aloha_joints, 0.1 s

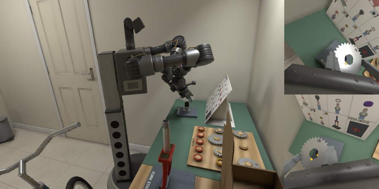R joints 98 5 -119 126 -62 -44 16, 463 -29 898, 51 25 -82, 23 -96 -15, 0. L joints 106 -13 -133 135 -76 -39 77, 432 97 900, 57 1 -82, 25 -96 16, 0. Torso joints 735. Base. Camera 86 -1182 1390, 1 94 -33, 100 -4 -8
[1.858, -0.232, -2.315, 2.354, -1.320, -0.677, 1.346, 0.00, 1.717, 0.085, -2.085, 2.199, -1.075, -0.769, 0.275, 0.00, 0.735, 0.000, 0.000, 0.000]

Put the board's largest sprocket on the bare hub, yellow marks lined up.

[1.857, -0.233, -2.306, 2.351, -1.315, -0.690, 1.342, 0.00, 1.712, 0.091, -2.078, 2.202, -1.059, -0.778, 0.264, 0.00, 0.735, 0.000, 0.000, 0.008]
